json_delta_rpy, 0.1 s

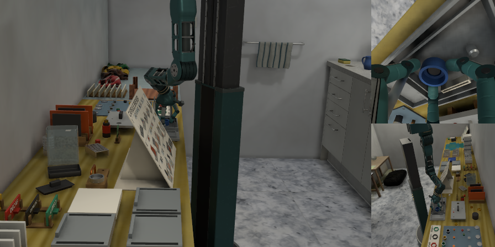R 18 -246 36, -3 -17 -99, 100 -9 -2, 48, tips 0 -32 152, 28 16 150, -28 16 151. Base. Camera 936 1643 620, -46 -84 -27, -88 47 3

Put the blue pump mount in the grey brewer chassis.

{"arm": {"position": {"x": 0.1, "y": 0.3, "z": 1.2}, "grip": 0.35}}
